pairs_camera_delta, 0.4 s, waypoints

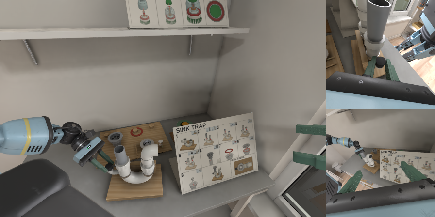R 308 74 300, -68 0 73, 68 -36 64, 110. L -229 238 561, 75 66 2, -41 50 -76, 26. Base. Camera 647, 0 -84 -54

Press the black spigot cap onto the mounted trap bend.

R: position x=-1 y=-2 z=+3 rotation rx=-0.1 ry=+0.0 rz=-0.1 | L: position x=+0 y=+5 z=+3 rotation rx=-0.2 ry=+0.0 rz=+0.4 grip=-26 | base forward=+0 left=+0 turn_left=+0.0
